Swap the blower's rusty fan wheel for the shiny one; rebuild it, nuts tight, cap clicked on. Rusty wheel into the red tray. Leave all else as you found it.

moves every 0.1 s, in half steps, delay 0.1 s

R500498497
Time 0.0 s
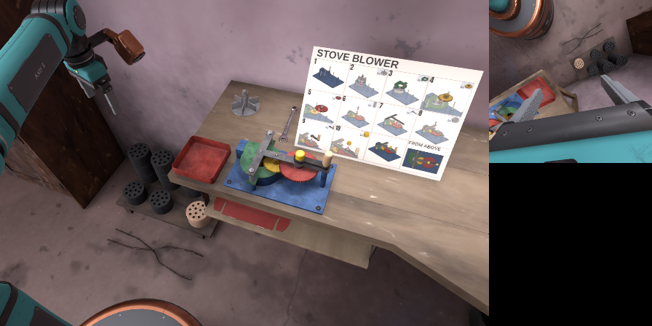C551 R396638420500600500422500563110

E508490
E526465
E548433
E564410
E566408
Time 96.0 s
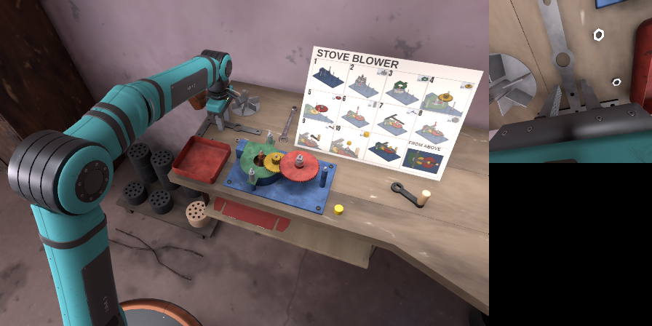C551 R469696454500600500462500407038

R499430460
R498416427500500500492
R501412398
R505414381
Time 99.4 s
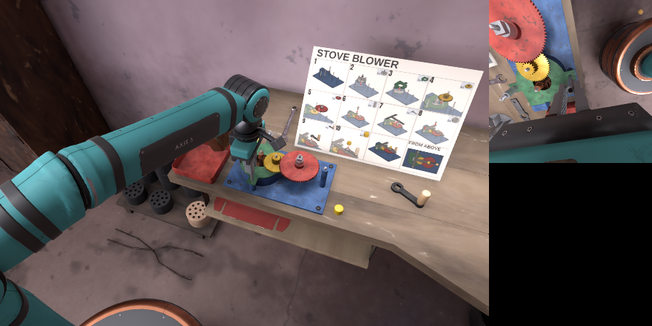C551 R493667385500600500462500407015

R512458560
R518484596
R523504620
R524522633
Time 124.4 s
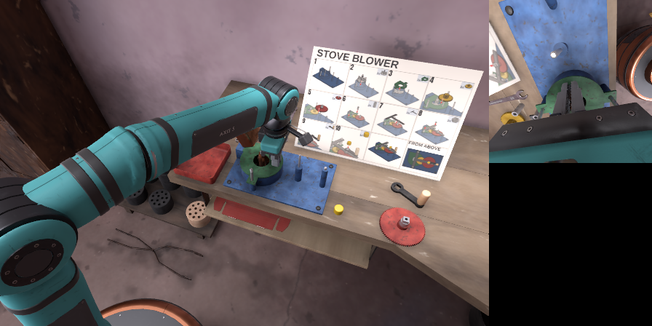C551 R510681398501600500462500407005

R497430499
R497420499
R504416499
R524420490
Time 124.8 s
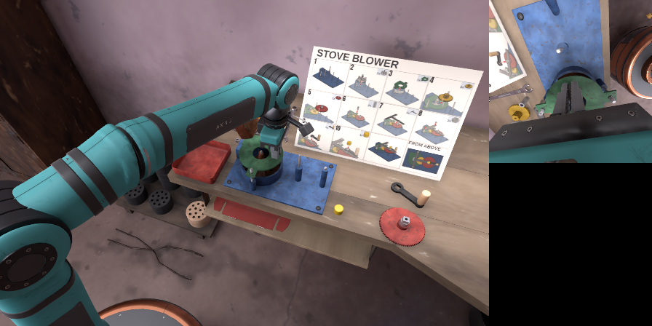C551 R510670398501600500462500407005

R553426481
R585438470
R612450461
R627464456
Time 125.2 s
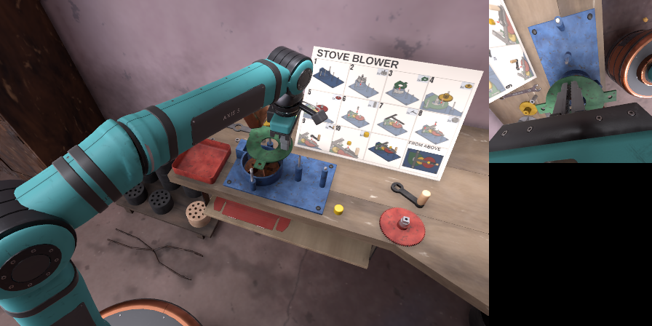C551 R520661394500600500463500407005

R634472453
R638484451
R638494451
R638506451
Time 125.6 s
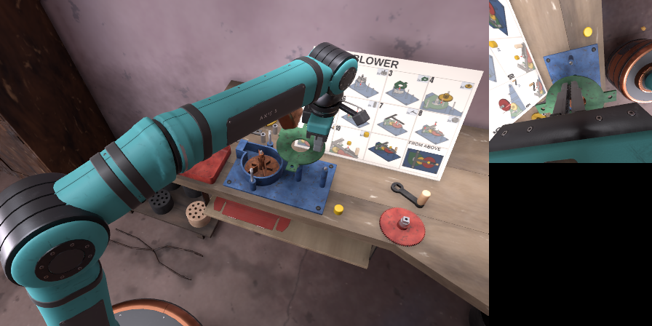C551 R541658387500600500462500407005

R636518452
R632534453
R627550455
R615572460
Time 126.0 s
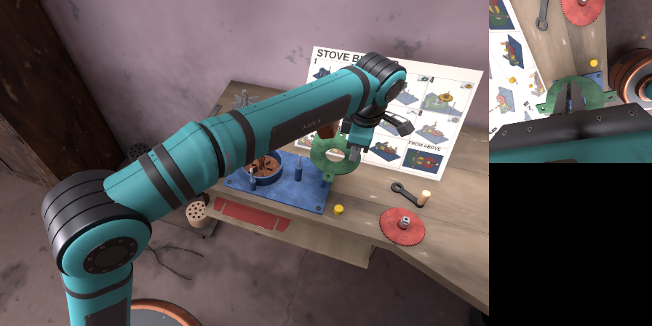C551 R562662380500600500462500407005

R602588463
R581608471
R562618477
R540612486
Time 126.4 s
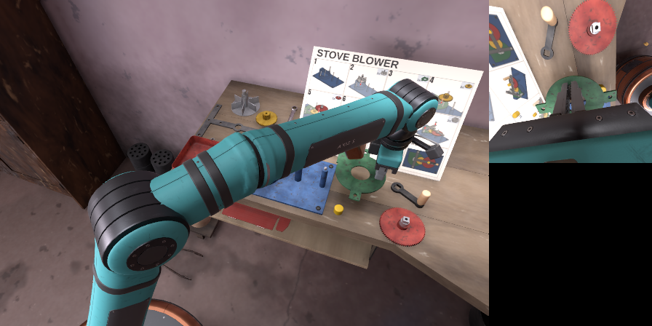C551 R577678375500600500462500407005

R520598492
R507572495
R499552498
R497528499
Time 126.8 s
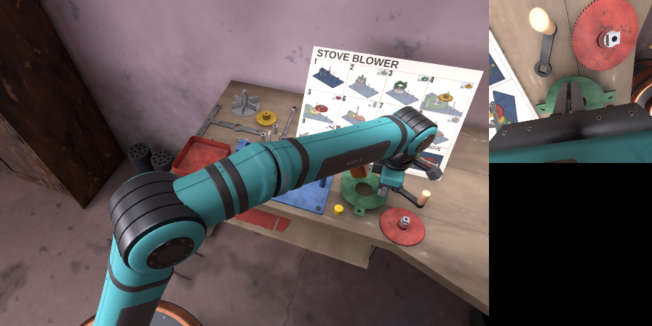C551 R580692374501600500462500407005

hold
hold
hold
R498500501500500500517
hold
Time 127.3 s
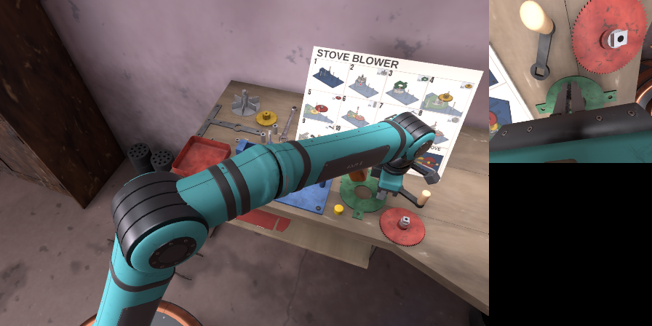C551 R580693374500600500462500407005

hold
hold
R497494499
R497478499
R497458499
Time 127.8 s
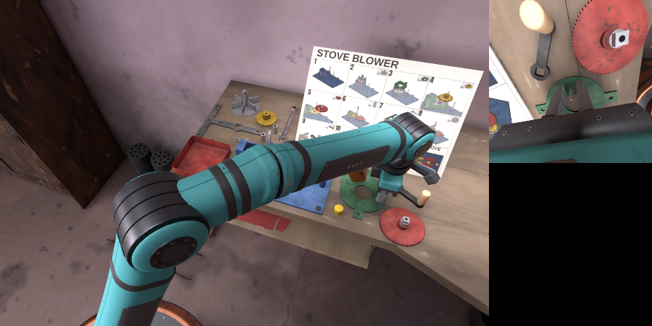C551 R580694374500600500462500407022

R497436499
R494422500
R473414509
R447412517500500500508
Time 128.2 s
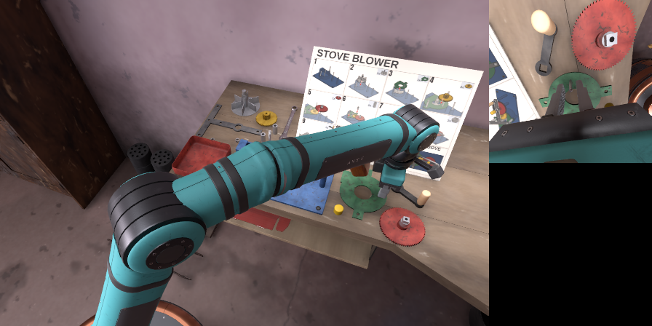C551 R580685374500600500462500407022

R415418530
R392424537
R375436544
R367446545
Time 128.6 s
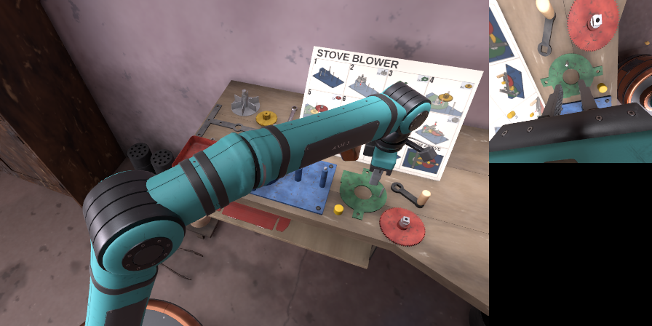C551 R568673378500600500462500407030

R362454547
R359460546
R359464546
R357470547
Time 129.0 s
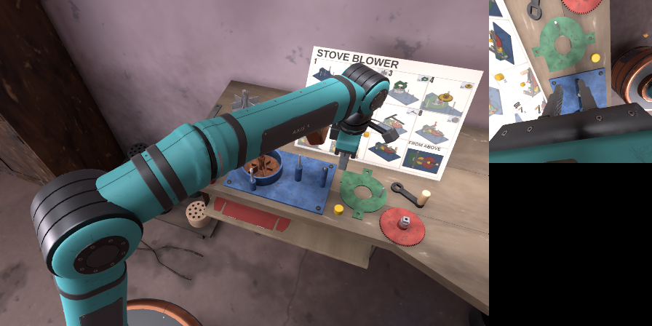C551 R547666386500600500462500407030

R357476547
R356484550
R356492550
R358504549
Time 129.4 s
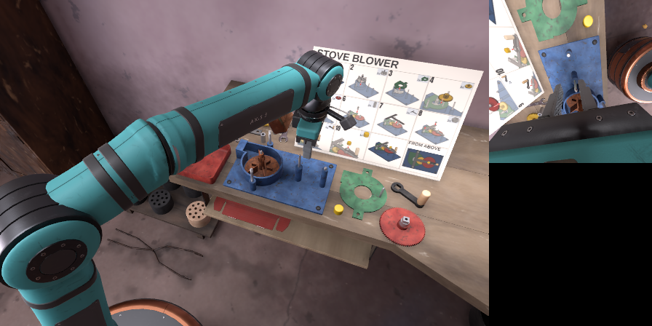C551 R525663393501600500462500407030

R363524545
R374544540
R406564529
R441576520
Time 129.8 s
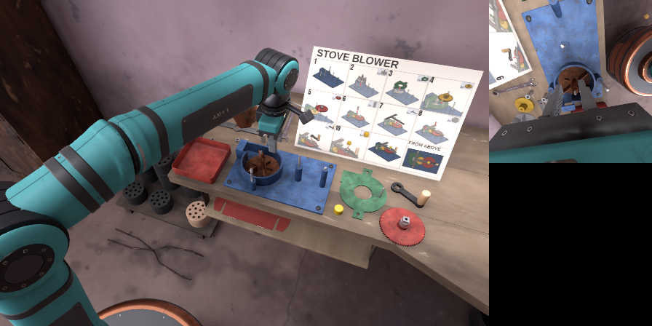C551 R505667400501600500462500407030

R471568508
R488554503
R494530500
hold
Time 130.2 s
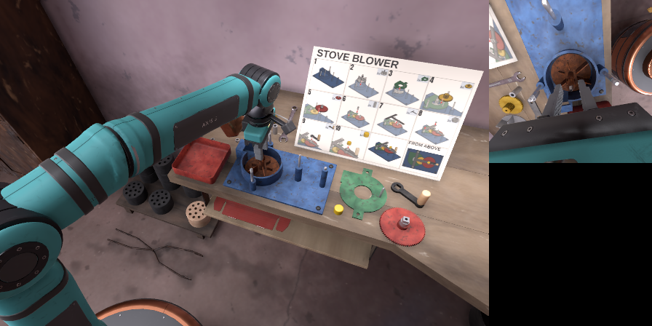C551 R500677402500600500462500407030

R497504499
R499500498500500500478
hold
hold
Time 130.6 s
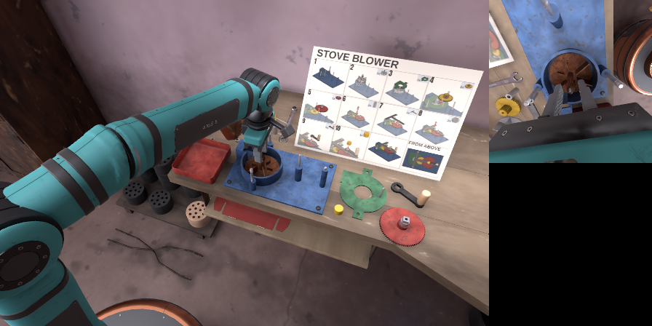C551 R500678402500600500462500407019

hold
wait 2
R499484498
R499470498
R499446498
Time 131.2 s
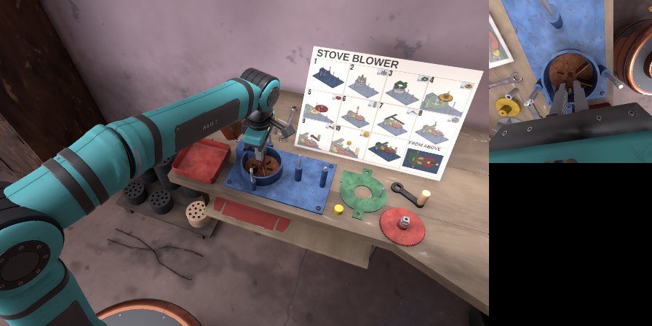C551 R500677402500600500462500407014

R499428498
R499416498
R500408500
R499410498
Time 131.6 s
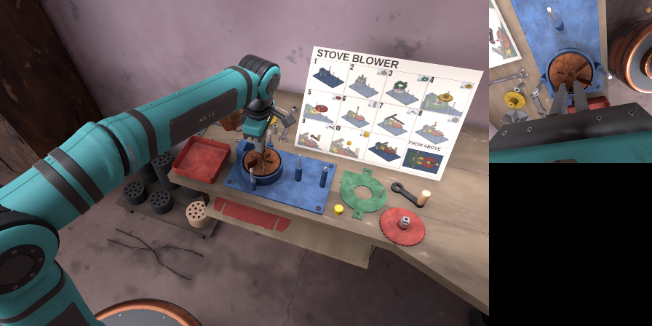C551 R500666402500600500462500407014

R494416500
R466434507
R431456515
R393480524
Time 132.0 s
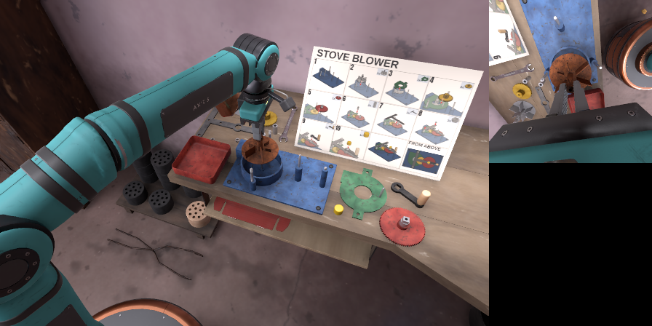C551 R496656403500600500462500407014

R369498529
R356512533
R352524534
R351532532
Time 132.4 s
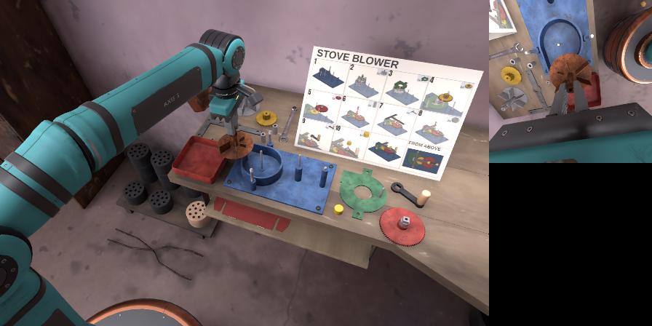C551 R476657408501600500462500407014

R359540529
R384542523
R416540517
R452528509
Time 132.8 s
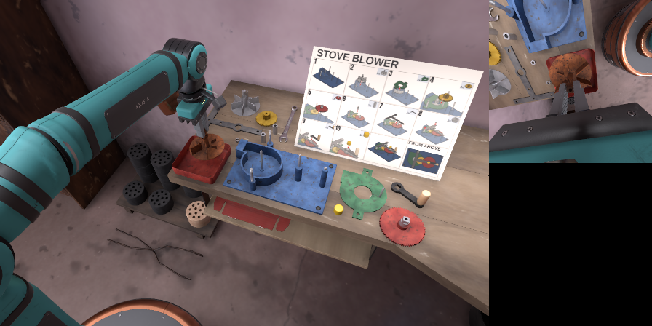C551 R457663412501600500462500407014

hold
R491504499
hold
hold
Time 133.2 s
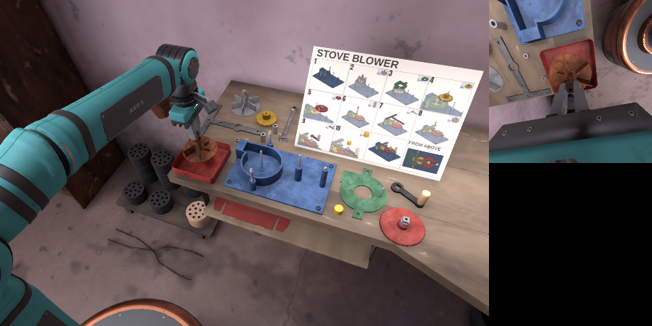C551 R454666413500600500462500407014

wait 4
R501496497
hold
hold
R500520496500504500500
R500544496
R500566496500504500500
R501572497
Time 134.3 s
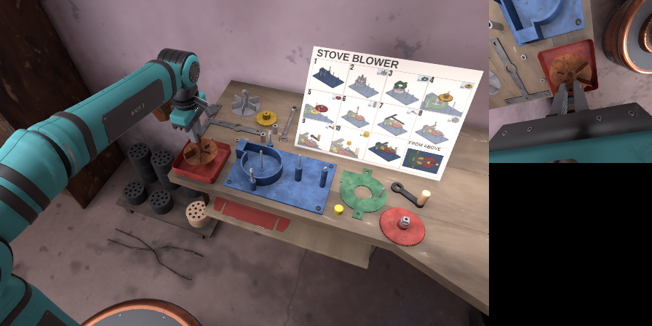C551 R454671413500600500461500408014

R500562496
R498546496
R499526498
R499510498
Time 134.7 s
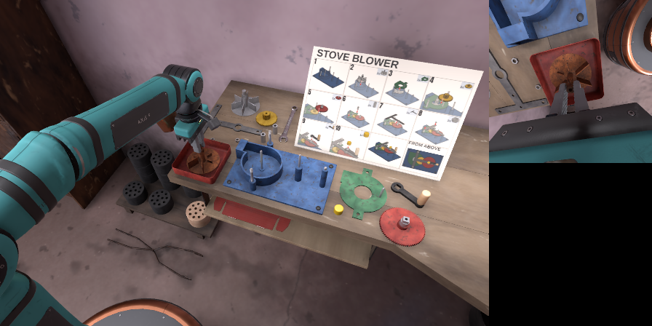C551 R454680412500600500461500408014

hold
hold
R501500497500500500517
hold
hold
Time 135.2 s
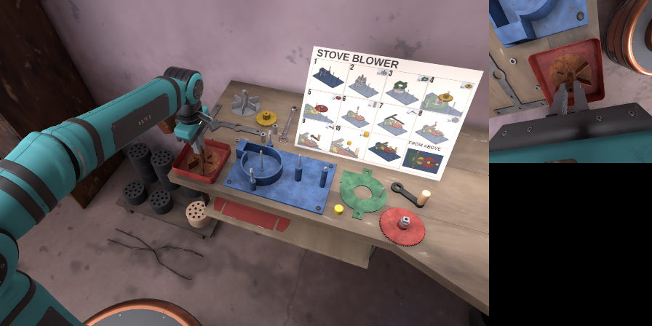C551 R454680412500600500461500408029

R499498498
R499486498
R499464498
R508446514
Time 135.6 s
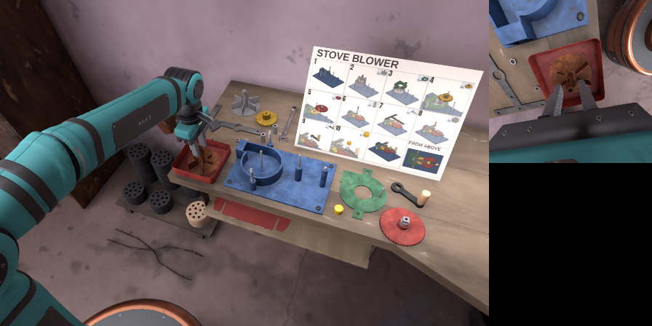C551 R454679412500600500461500408031

R522442541500502500500
R540450574
R555464603500504500500
R563472621500504500500
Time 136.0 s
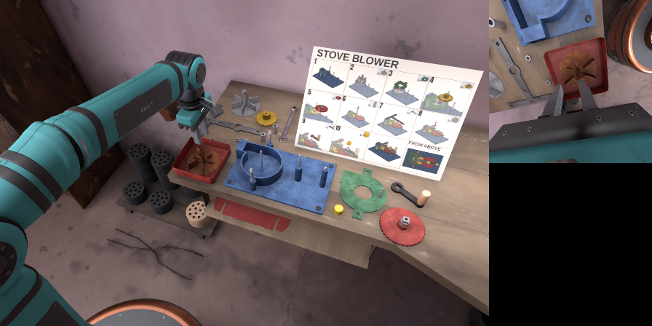C551 R459671421500600500460500408031

R568476630500504500500
R571480635500504500500
R571482637502504499500
R572486637502504499500
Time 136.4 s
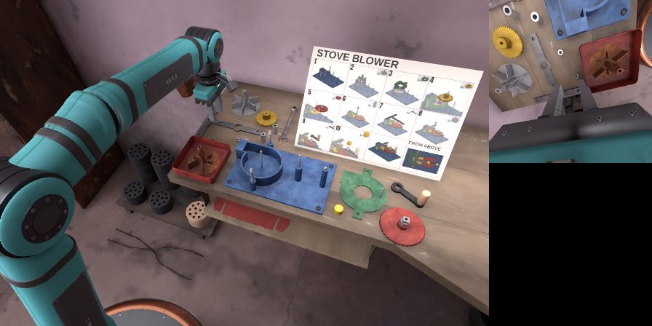C551 R468668439500600499458499409031

R572488634502504499500
R572490634
R570492631502504499500
R564496618
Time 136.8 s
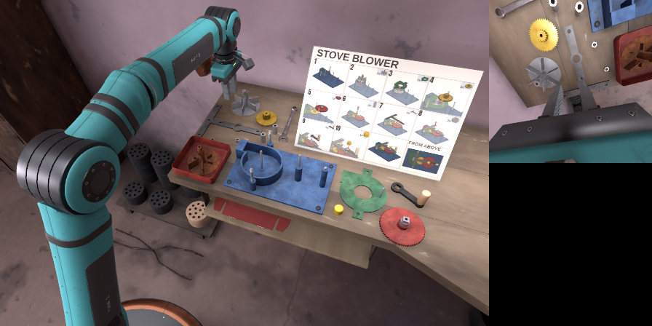C551 R480667463500600500456500410031

R551502595
R537504564
hold
R509500513
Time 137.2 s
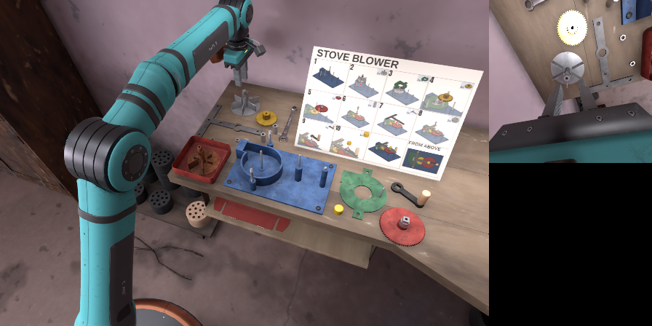C551 R487667475500600500455500411031

hold
hold
hold
R501520497
R501542497
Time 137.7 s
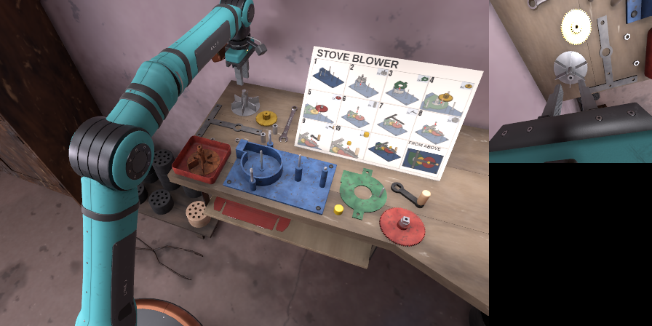C551 R487668476500600500455500411031

R499562498
R499566498
R498556496
R500542496
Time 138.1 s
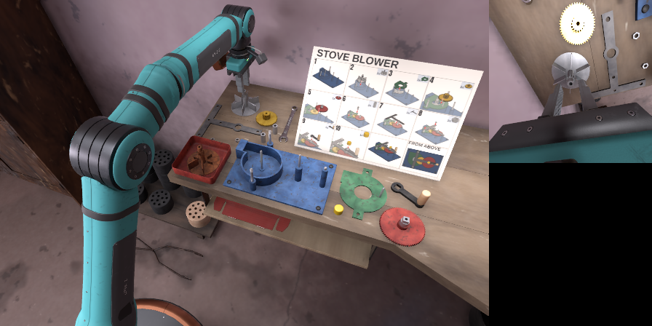C551 R487678476500600500455500411031

R501524497
hold
R501502497
R501498497500500500478
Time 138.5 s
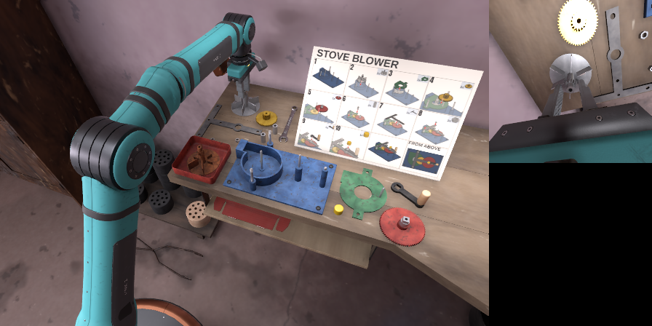C551 R487681476500600500455500411031

hold
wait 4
R500470491500502500500
R502444481
R507416456500504500500
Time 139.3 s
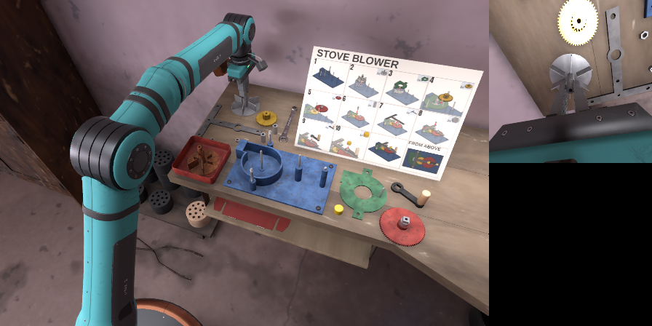C551 R487680476500600500455500411014

R511402429500504500500
R517406401500506500500
R519414384500508500500
R519426374500508500500
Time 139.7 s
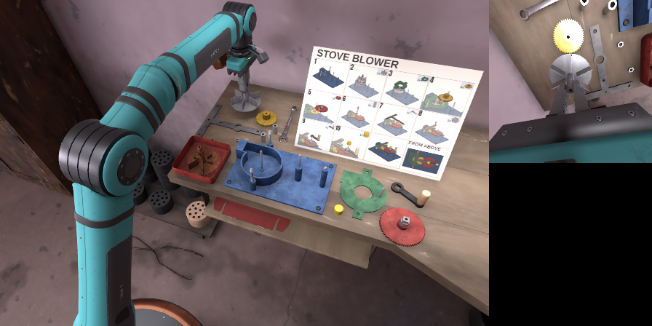C551 R489667465500600500453500412014

R521436368500510500500
R521444366500508500500
R522450363500510500500
R522456361500508500500
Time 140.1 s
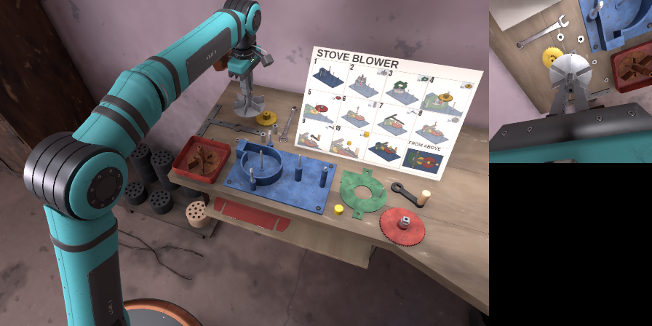C551 R492658446500600500448500414014

R523462360500510500500
R522468359500510500500
R524472359500510500500
R521480361500510500500
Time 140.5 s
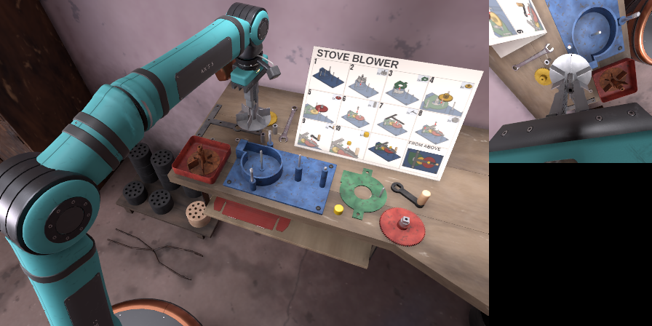C551 R496653425500600501444500417014

R520490370498508501500
R516504394
R513514422497506500500
R506514454
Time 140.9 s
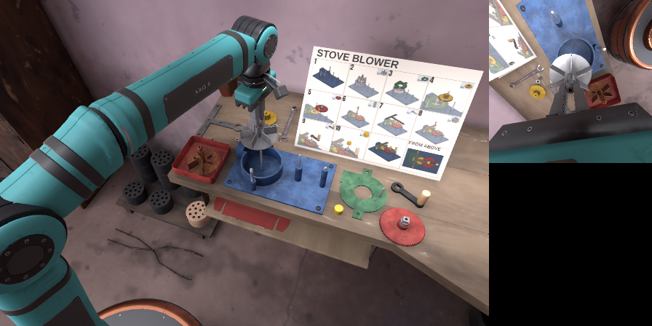C551 R499652406500600500441500419014

hold
R500502490500500500500
hold
R499496498
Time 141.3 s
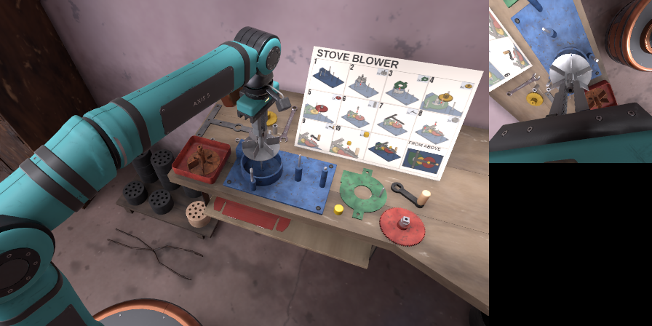C551 R500654402500600500440500420014

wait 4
R497494500
hold
hold
R497512500
R498528501
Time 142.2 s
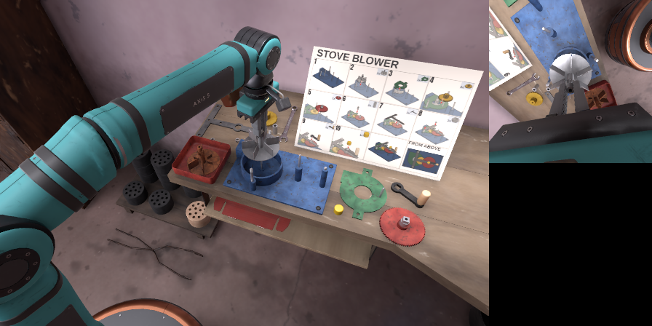C551 R500653402500600500440500420014

R498536501
R500534500
R499528498
R499526498
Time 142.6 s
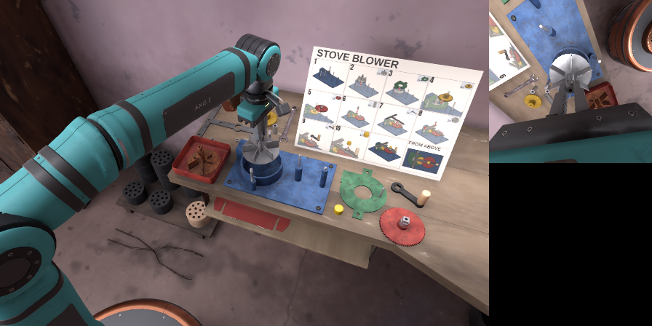C551 R500659402500600500440500420014

R499532498
R499542498
R499552498
R499560498
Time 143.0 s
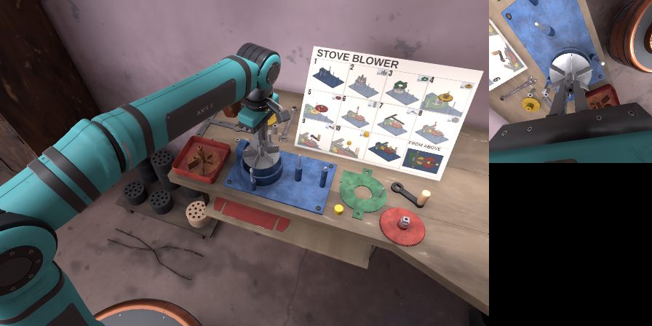C551 R500665402500600500440499420014

R499562498
R499560498
R499548498
R499534498
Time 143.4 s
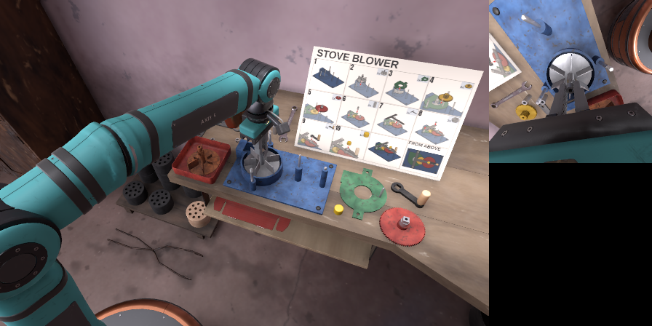C551 R500674402500600500440499420014

R497518500
hold
hold
hold
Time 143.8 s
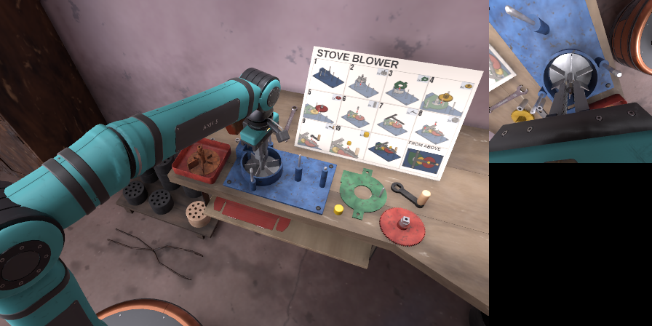C551 R500678402500600500440500420014

R499500498502500499517
hold
hold
R499498498
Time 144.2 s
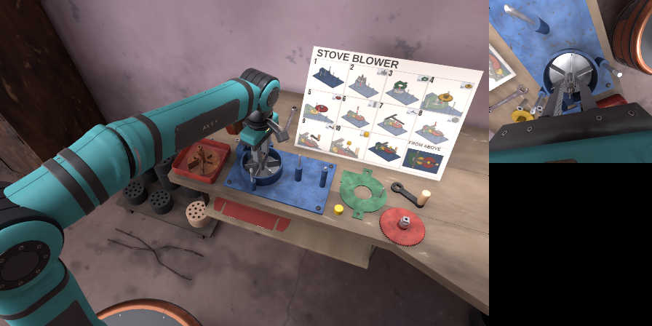C551 R500679402500600500440500420031

R499484498
R499458498
R514434495
R539418486500496500500
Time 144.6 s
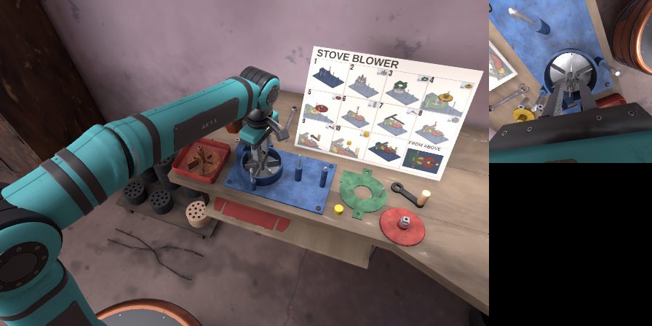C551 R500674402500600500440501420031

R570424473498494501492
R598438464498490501500
R617458457500490500500
R627474454500488500500
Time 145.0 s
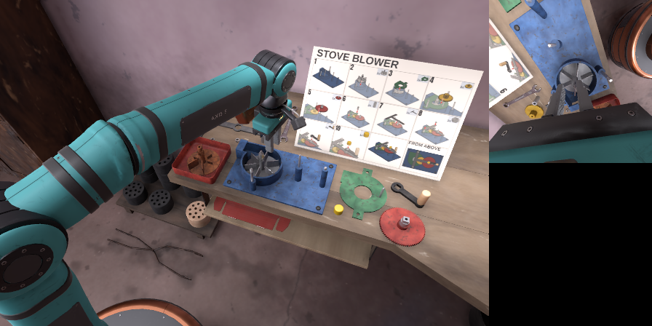C551 R512664398500600500443500418023

R631486451500488500500
R633494450499488498500
R632502451499488498500
R632506451499488498500
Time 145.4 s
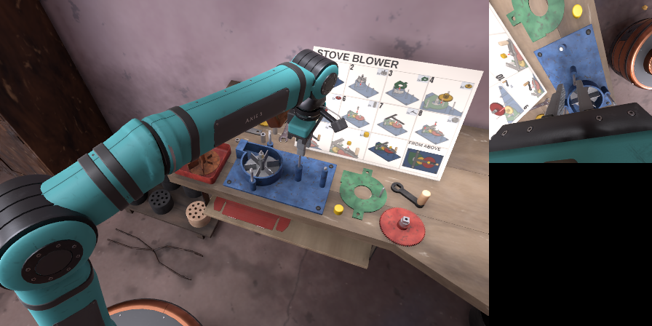C551 R533663390499600500449500414023

R634510451499488498500
R633514451499488498500
R633518452499488498500
R631522453500488500500
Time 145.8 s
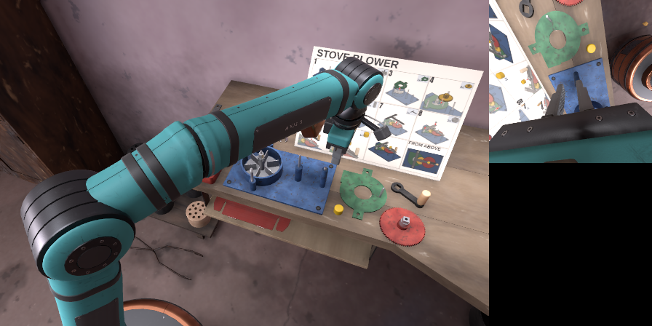C551 R553665383500600500454500411023

R628526455500488500500
R623530455499488498500
R606534461499490498500
R581534470
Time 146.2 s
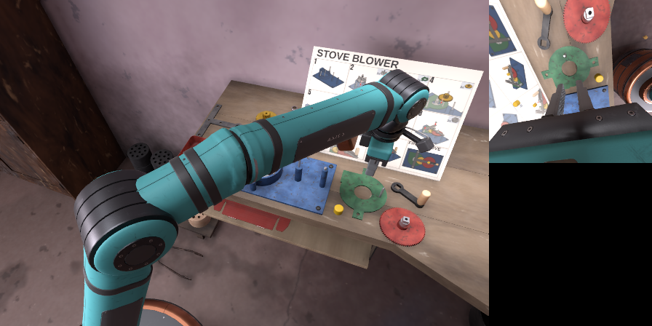C551 R573670376499600500460500408023

R552526480501496497500
R526516489
hold
hold
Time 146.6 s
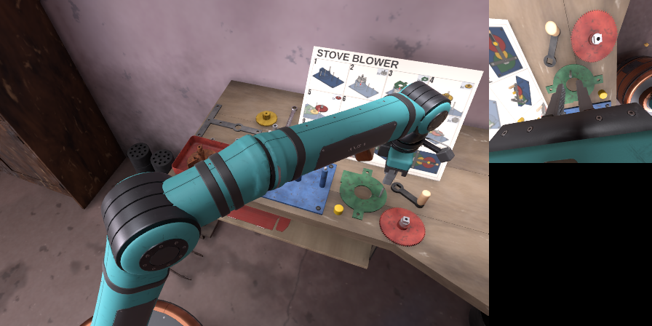C551 R579673374500600500462500408023

hold
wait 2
R497520499
R496542500
R497566499
